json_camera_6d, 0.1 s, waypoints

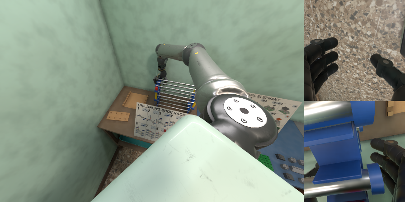R 79 -168 928, 1 58 82, -93 -30 23, 49, tips 0 -34 145, 23 33 147, 0 33 146, -23 33 147. L -76 1044 566, 2 89 46, 25 -45 86, 50, tips 0 34 145, 23 -33 147, 0 -33 147, -23 -33 147. Base. Head -41 52. Camera 1614, 0 -62 -78
{"right": {"position": [0.079, -0.168, 0.928], "rotation": [-0.378, 0.757, -0.533, -0.926, -0.303, 0.226], "gripper": 0.049, "thumb": [0.000, -0.034, 0.145], "index": [0.023, 0.033, 0.147], "middle": [0.000, 0.033, 0.146], "ring": [-0.023, 0.033, 0.147]}, "left": {"position": [-0.076, 1.044, 0.566], "rotation": [-0.968, -0.095, 0.232, 0.249, -0.451, 0.857], "gripper": 0.050, "thumb": [0.000, 0.034, 0.145], "index": [0.023, -0.033, 0.147], "middle": [0.000, -0.033, 0.147], "ring": [-0.023, -0.033, 0.147]}, "base": [0.000, 0.000, 0.000], "head": [-0.722, 0.901]}

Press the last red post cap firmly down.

{"right": {"position": [0.079, -0.194, 0.897], "rotation": [-0.378, 0.759, -0.530, -0.926, -0.303, 0.226], "gripper": 0.060, "thumb": [0.000, -0.040, 0.145], "index": [0.023, 0.038, 0.147], "middle": [0.000, 0.038, 0.146], "ring": [-0.023, 0.038, 0.147]}, "left": {"position": [-0.075, 1.044, 0.565], "rotation": [-0.967, -0.092, 0.237, 0.252, -0.457, 0.853], "gripper": 0.050, "thumb": [0.000, 0.035, 0.145], "index": [0.023, -0.033, 0.147], "middle": [0.000, -0.033, 0.147], "ring": [-0.023, -0.033, 0.147]}, "base": [0.000, 0.000, 0.001], "head": [-0.706, 0.894]}
